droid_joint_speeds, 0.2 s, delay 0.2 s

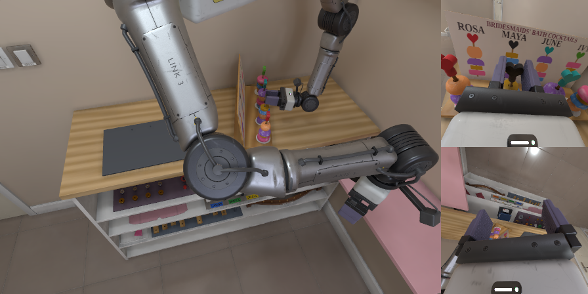R joints 43 14 -63 82 44 -93 55, 506 -42 1174, 0 0 -100, 0 -100 0, 94. L joints 16 40 -104 57 143 -85 13, 12 283 1004, -74 -67 5, -67 74 -1, 30. Torso joints 753. Base. Camera 482 -465 1679, -46 46 -76, 69 72 1

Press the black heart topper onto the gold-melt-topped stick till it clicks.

[0.00, 0.00, 0.00, 0.00, 0.00, 0.00, 0.00, 0.00, 0.00, 0.00, 0.00, 0.00, 0.00, 0.00, 0.00, 0.51, 0.000, 0.000, 0.000, 0.00]
